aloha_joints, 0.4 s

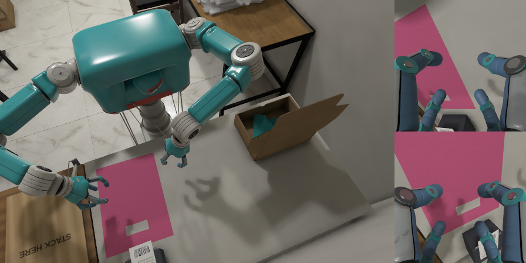R joints 67 77 -52 104 107 -74 11, 482 -282 135, 12 42 -90, 85 43 31, 59, tips 0 -36 123, 36 0 123, 0 36 123, -37 0 124. L joints 107 37 -89 90 117 -65 -3, 454 2 136, -6 -28 -96, -31 92 -25, 59, tips 0 36 123, 37 0 123, 0 -36 123, -36 0 123. Torso joints 355. Base. Camera 811 -25 944, -46 16 -88, 39 92 -3
[1.864, 0.648, -1.545, 1.576, 2.039, -1.135, -0.053, 0.47, 0.000, 0.036, 0.123, 0.037, 0.000, 0.123, 0.000, -0.036, 0.123, -0.036, 0.000, 0.123, 1.173, 1.346, -0.914, 1.817, 1.876, -1.289, 0.193, 0.47, 0.000, -0.036, 0.123, 0.036, 0.000, 0.123, 0.000, 0.036, 0.123, -0.037, 0.000, 0.124, 0.355, 0.000, 0.000, 0.000]

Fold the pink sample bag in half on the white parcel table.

[1.872, 0.379, -1.537, 1.287, 2.081, -1.061, 0.162, 0.48, 0.000, 0.036, 0.123, 0.037, 0.000, 0.123, 0.000, -0.037, 0.123, -0.037, 0.000, 0.123, 1.184, 1.286, -0.921, 1.725, 1.892, -1.348, 0.042, 0.47, 0.000, -0.036, 0.123, 0.037, 0.000, 0.123, 0.000, 0.037, 0.123, -0.037, 0.000, 0.124, 0.354, 0.000, 0.000, 0.000]
